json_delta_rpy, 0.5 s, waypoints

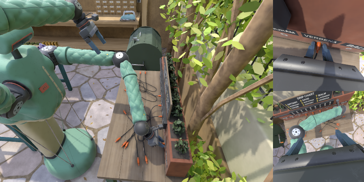R 556 32 1380, 50 0 -87, 1 -100 0, 110. L 934 -225 852, 65 0 -76, 1 -100 0, 26. Base. Camera 817 -717 1761, -7 73 -68, 100 8 -1

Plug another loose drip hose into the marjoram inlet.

{"right": {"rotation": {"roll": -0.2, "pitch": 0.0, "yaw": 0.0}}, "left": {"position": {"x": -50.7, "y": 5.8, "z": 20.0}, "rotation": {"roll": 0.1, "pitch": -0.2, "yaw": -7.2}}, "base": {"forward": 0.1, "left": -0.5, "turn_left": 0.0}}
